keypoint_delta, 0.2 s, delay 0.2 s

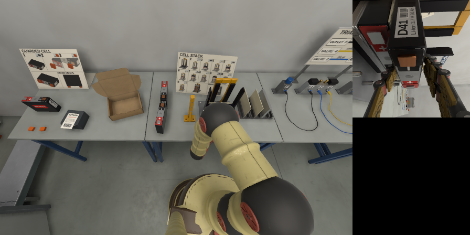R 293 776 441, 63 -1 78, -1 -100 0, 54. Base. Camera 896, 0 86 50, 100 0 0

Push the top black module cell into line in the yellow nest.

R500502498499508501499494501 B500500500
